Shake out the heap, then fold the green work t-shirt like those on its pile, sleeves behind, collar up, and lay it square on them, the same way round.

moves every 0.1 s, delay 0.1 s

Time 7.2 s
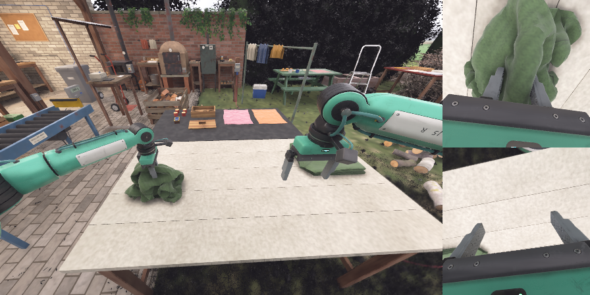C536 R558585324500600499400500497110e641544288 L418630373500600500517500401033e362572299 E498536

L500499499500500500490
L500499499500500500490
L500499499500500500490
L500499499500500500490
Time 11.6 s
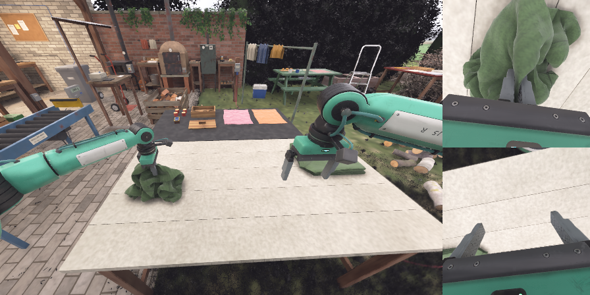C536 R558585324500600499400500497110e641544288 L418630373500600500517500402007e362572299 E498536

L500498499
hold
L500499499
L500498499
L502489499501500499500
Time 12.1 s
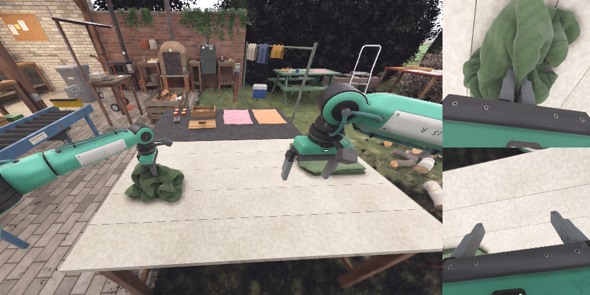C536 R558585324500600499400500497110e641544288 L418630373500600500517500402007e362571299 E498536

L505478499501500497500
L508465498501500494500
L510456497501500493500
L511451497502500492500e499483500
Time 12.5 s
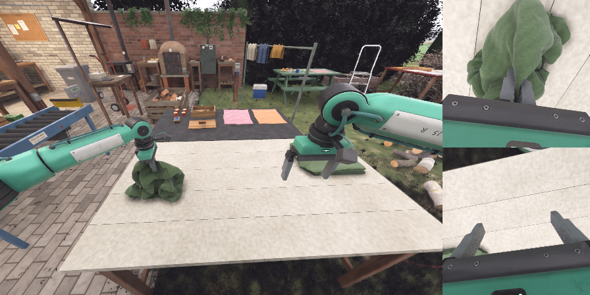C536 R558585324500600499400500497110e641544288 L420621372505600501517500402007e361569298 E498536

L512451498502501492500
L511450498501500492500
L511451498501500492500
L514452498502500491500
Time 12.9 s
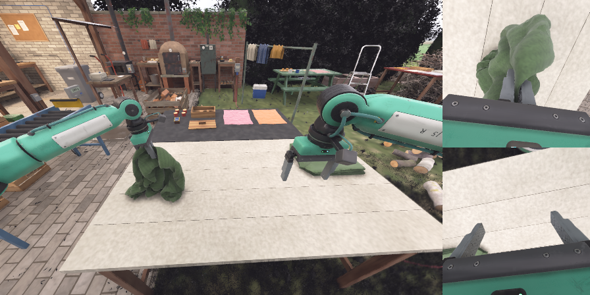C536 R558585324500600499400500497110e641544288 L425601372517599503517500401007e360563298 E498536

L517454498502499491500e503486502
L521455498502498489500
L525455498503496487500
L527456498504495486500
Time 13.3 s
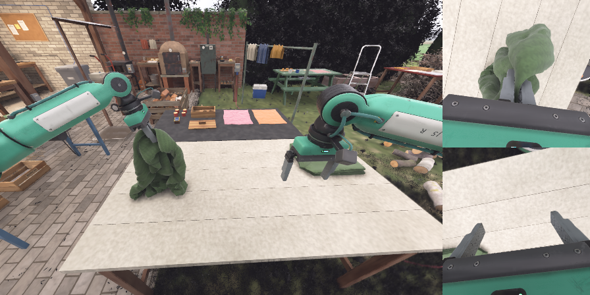C536 R558585324500600499400500497110e641544288 L433580371531595507519501402007e361557299 E498536

L527456498505496486500
L528456497504496486500e504493503
L528456498504496486500e505492504
L528455498504495486500e506493505
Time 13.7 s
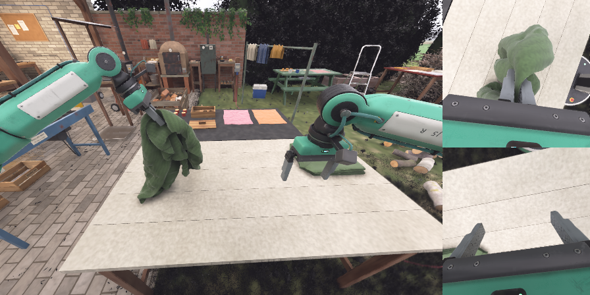C536 R558585324500600499400500497110e641544288 L445561371549586515526502403007e363554300 E498536

L528456498504495485500e507494506
L528456498504496485500e507493505
L527456498504496486500
L524460498504496488500
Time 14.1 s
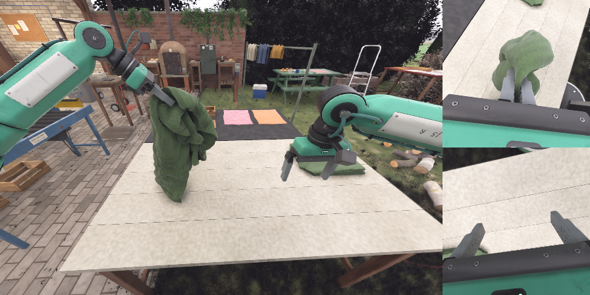C536 R558585324500600499400500497110e641544288 L457542370565572524533501405007e365550302 E498536

L520465498504496489500
L515473498503497491500
L510481498502498494500
L505490498501499497500
